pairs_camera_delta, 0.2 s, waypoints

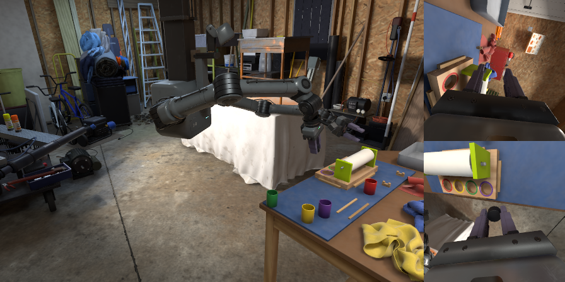R 438 30 1138, 30 81 51, -61 57 -55, 28. L 720 -28 1322, 60 49 -63, 13 -84 -53, 44. Base. Camera 613, -4 -94 -35

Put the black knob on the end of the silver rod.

R: position x=+10 y=+3 z=-7 rotation rx=+4.9 ry=+1.2 rz=-8.1 grip=-28 | L: position x=-1 y=+37 z=-23 rotation rx=+0.0 ry=+0.9 rz=+0.3 | base forward=+0 left=+0 turn_left=+0.0
